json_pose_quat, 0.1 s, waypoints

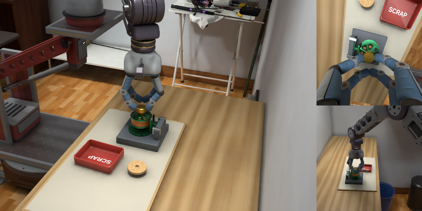R 690 -510 106, 0 0 -100, -97 -26 0, 21, tips 18 -18 146, 18 19 146, -18 6 142, -18 -6 142. Base. Camera 942 -1257 561, -23 83 -51, 96 29 4
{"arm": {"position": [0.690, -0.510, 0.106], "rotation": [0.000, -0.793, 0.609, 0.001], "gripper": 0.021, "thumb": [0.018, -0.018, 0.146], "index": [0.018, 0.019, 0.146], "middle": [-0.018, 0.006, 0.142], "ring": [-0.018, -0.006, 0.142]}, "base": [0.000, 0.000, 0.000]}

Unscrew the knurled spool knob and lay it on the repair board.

{"arm": {"position": [0.682, -0.515, 0.106], "rotation": [0.000, -0.924, 0.383, 0.001], "gripper": 0.007, "thumb": [0.019, -0.005, 0.141], "index": [0.018, -0.002, 0.138], "middle": [-0.018, 0.000, 0.139], "ring": [-0.018, 0.000, 0.139]}}
